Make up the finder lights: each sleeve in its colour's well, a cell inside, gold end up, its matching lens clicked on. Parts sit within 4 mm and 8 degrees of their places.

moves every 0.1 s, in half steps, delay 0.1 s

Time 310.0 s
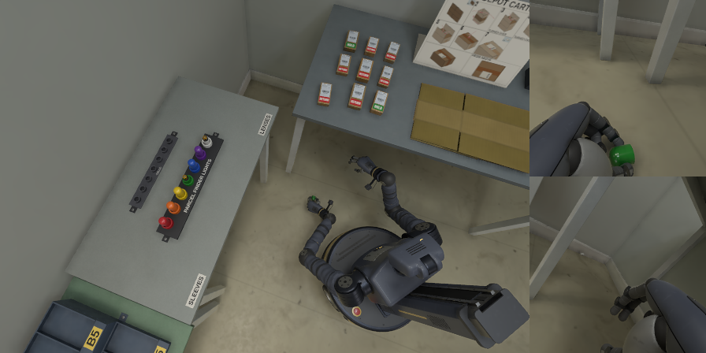C570 R625853392478593530446463575037t515521624i523573625m507573625r491540566l479539559e686883335 L581940368515571569598500480012t515474624i516438625m507456566r490460558l479460553e556880268

Lm500500497l500499498
hold
L500498500m500499498r500499499l500499499
L500494500
L498486500
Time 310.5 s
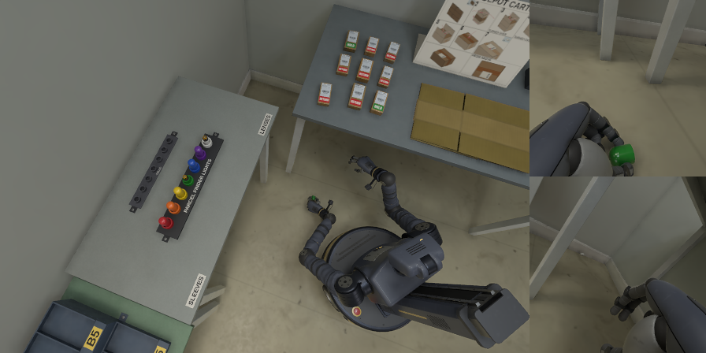C570 R625853392478593530446463575037t515521624i523573625m507573625r491540566l479539559e686883335 L581939368515571569598500480012t515473624i516438625m507455563r490458557l478459551e556880268

L500478500r499498499
L500468500
L500458500
L500450502
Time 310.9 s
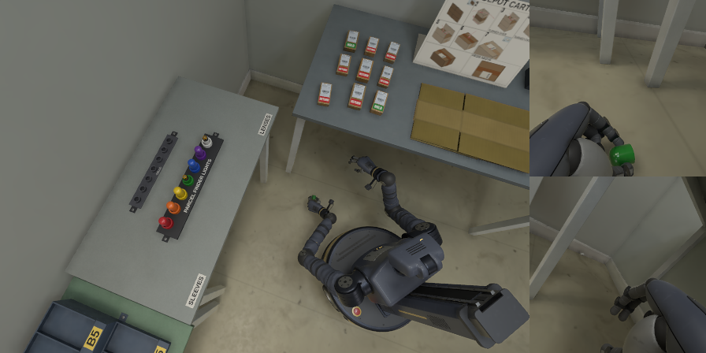C570 R625853392478593530446463575037t515521624i523573625m507573625r491540566l479539559e686883335 L581934368515571569598500480012t515473624i516438625m507455563r490457556l478458551e554879267

L500450502e481486505
L498456500
L500466500
L500480500
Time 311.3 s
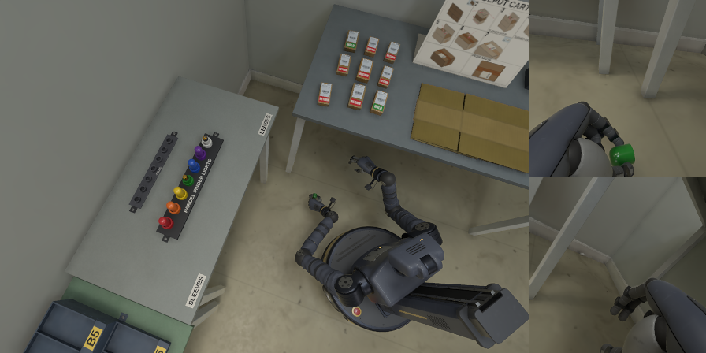C570 R625853392478593530446463575037t515521624i523573625m507573625r491540566l479539559e686883335 L581924368515571569598500480012t515473624i516438625m507455563r489457556l478458551e550877268

hold
L500498500
hold
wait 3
L500498498500504502500
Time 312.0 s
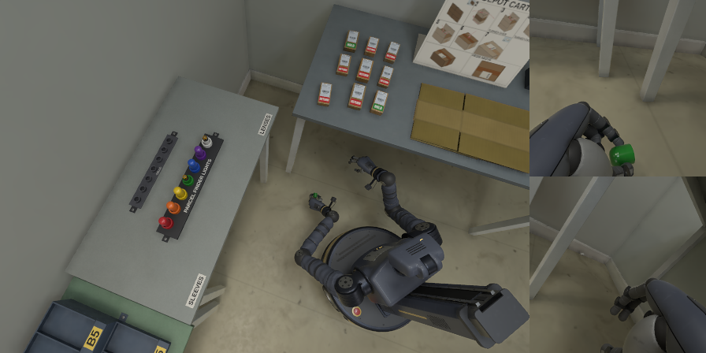C570 R625853392478593530446463575037t515521624i523573625m507573625r491540566l479539559e686883335 L581922368515571569598500480012t515473624i516438625m507455563r489457556l478458551e550877268

L498494490501508504500e490502485
L497484480501514508500e483506468
L498474472500522510500t503487497i501511497e477508453
L495460464500530514500e469508440
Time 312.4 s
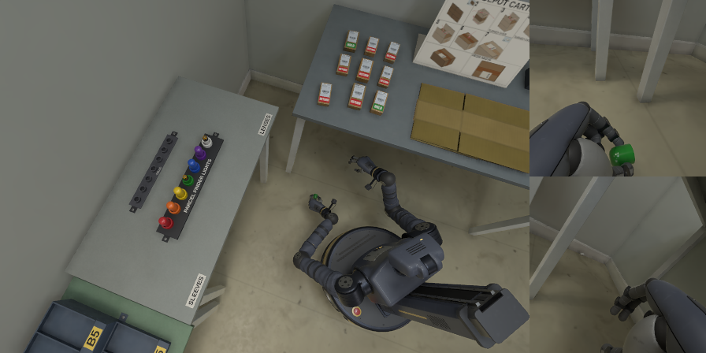C570 R625852392478593530446462575037t515521624i523573625m507573625r491540566l479539559e686883334 L581918363519572567594506466012t516473625i515438626m507455563r489457556l478458551e547877262

L492444461502534516500e465506429
L489432455504536516500e462502423
L486418451506538515500e460494421
L488410447506540515500e460486421
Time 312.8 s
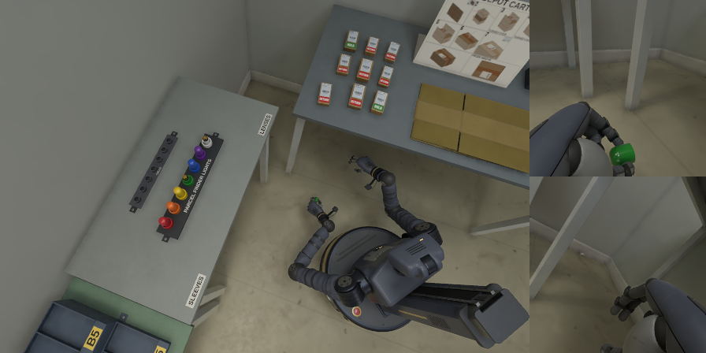C570 R625853392478593530446463575037t515521624i523573625m507573625r491540566l479539559e686883334 L579902353528573562580518443012t517473625i515437626m507455563r489457556l478458551e539878245

L492406447508538515500e460480425
L494408446510536515500e464476435
L498416450508532513500e467474444
L501430455507526509500t500488497e473474456
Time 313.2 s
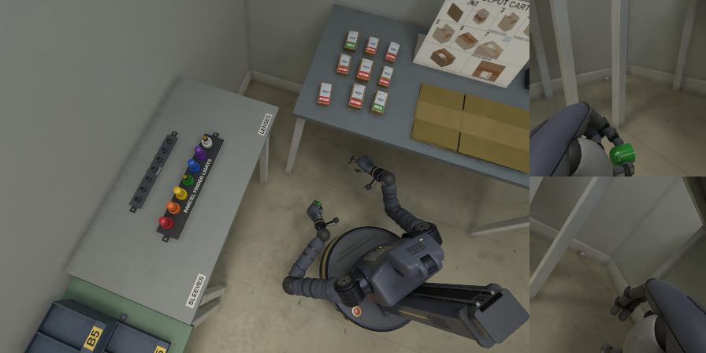C570 R625853392478593530446463575037t515521624i523573625m507573625r491540566l479539559e686883335 L578884343535573559563528427012t517473625i515437626m507455563r489457556l478458551e531873231

L503450467505518505500e479478469
L503472481503512504500e489486481
L501488492e495494493
hold
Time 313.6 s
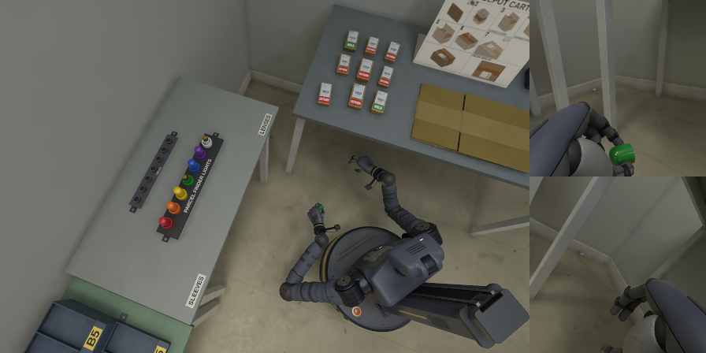C570 R625852392478593530446462575037t515521624i523573625m507573625r491540566l479539559e686883334 L579877337538573557554532422012t516473624i515437626m507455563r489457556l478458551e528869226

hold
hold
Rt504502500i501504500m500501500
Rt529516498i502522499m500513503r499499505l500500501
Rt548537485i503545491m499540501r498509535l500499513
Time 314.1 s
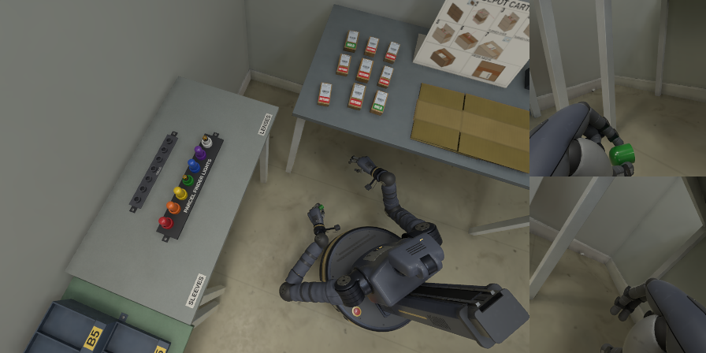C570 R625853392478593530446463575038t518522624i524576626m507574625r490540566l479539559e686883335 L579877337539573557554532422012t516473624i515437626m507455563r489457556l478458551e528869226

Rt546555468i502554481m498557492r493551554l493522540
Rt519562457i501542478m498558478r493595531l481564537
Rt492551462i500522484m498535481r495588500l479577513
Rt489526479i500509492m499516488l486560486
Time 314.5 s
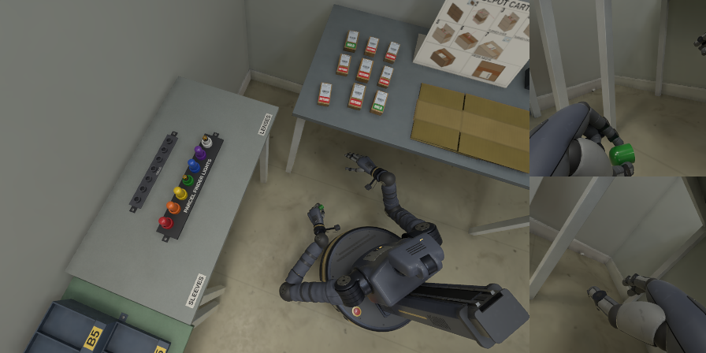C570 R625853392478593530446463575037t572586587i527635606m505639614r483611620l466580605e686883335 L579877338539573557554532422012t516473624i515437626m507455563r489457556l478458551e528869226

Rt492507496i500502498m500503498l497525485
Rt499495507i501493506m500480512r500493505l500506495
Rt493488514i502487511m500423513r503446516l503479513
Rt484483517i502475517m501398474r506406490l513435510
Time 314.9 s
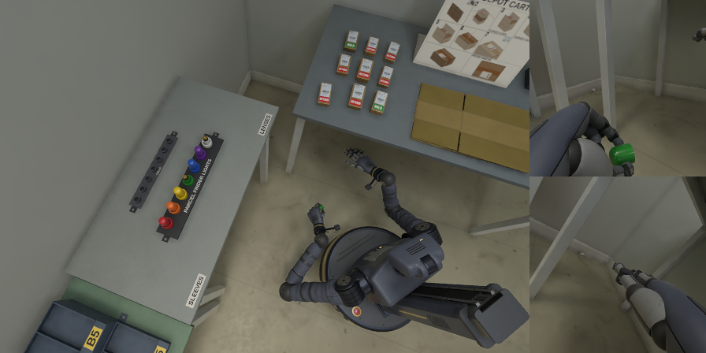C570 R625852392478593530446462575021t560599579i527635606m504633617r483631610l459619589e686883335 L579877338539573557554532422012t516473624i515437626m507455563r489457556l478458551e528869226

Rt476483513m501423441r506416449l518420475
Rt480490506r504456443l514445452
Ri500493503r501492467l507483460
Rt496497501l503500483
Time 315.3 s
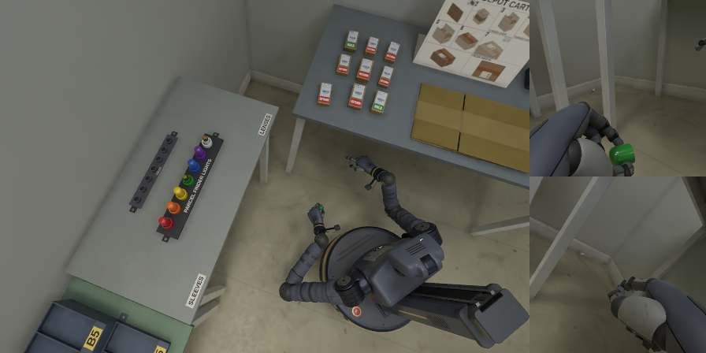C570 R625853392478593530446463575000t535581595i529613620m505540567r490536567l477536564e686883335 L579877338539573557554532422012t516473624i515437626m507455563r489457556l478458551e528869226

Rt499497500m500501498r500501495l501501495
R499494504502502500500r500502495
R496486511508506499500r500501497
R493472519514512498500
